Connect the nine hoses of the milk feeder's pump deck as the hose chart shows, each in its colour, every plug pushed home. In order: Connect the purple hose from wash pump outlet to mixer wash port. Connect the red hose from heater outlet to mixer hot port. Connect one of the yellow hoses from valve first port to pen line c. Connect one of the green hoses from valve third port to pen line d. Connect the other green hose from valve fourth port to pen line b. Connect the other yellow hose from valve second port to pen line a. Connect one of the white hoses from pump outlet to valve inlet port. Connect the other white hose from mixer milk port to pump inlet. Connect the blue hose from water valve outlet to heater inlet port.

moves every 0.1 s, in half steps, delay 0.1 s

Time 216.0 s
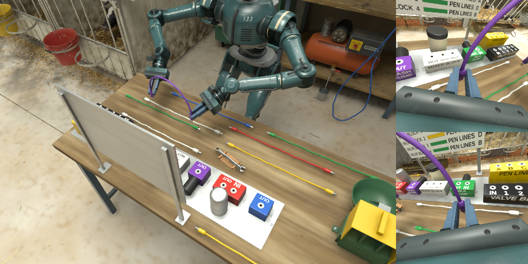C549 R433724502477542412403500526014e431694620 L482724461418542462458500591014e603692483

B516535521
B516533520
B515530518
B513526516
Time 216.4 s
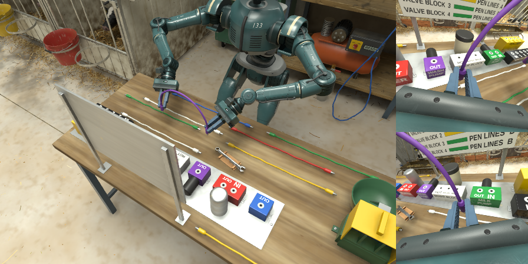C549 R445724482481542411402500520014e436694602 L497724443420542457453500588014e615692474

B510522513
B508517510
B506512507
B503507504
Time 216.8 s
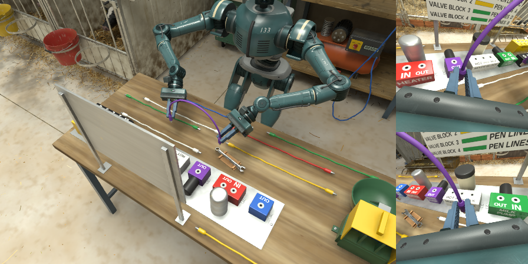C549 R456724466485542410401500516014e442694585 L509724430422542454449500586014e626692465

hold
hold
hold
hold
